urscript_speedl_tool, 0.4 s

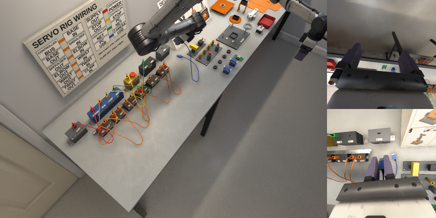R 77 818 932, -47 85 25, 51 4 86, 15. L 734 816 840, 0 100 0, -61 0 -79, 94. Base. Camera 1760, 0 86 51, 100 0 0

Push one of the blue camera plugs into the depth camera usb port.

speedl(in_tool([0.164, -0.019, 0.049, -0.07, -0.72, 0.13]), a=5) # right
rq_move(255) # right
speedl(in_tool([0.000, 0.000, 0.000, 0.00, 0.00, 0.00]), a=5) # left
rq_move(0) # left
set_base([0.000, 0.000, 0.000])
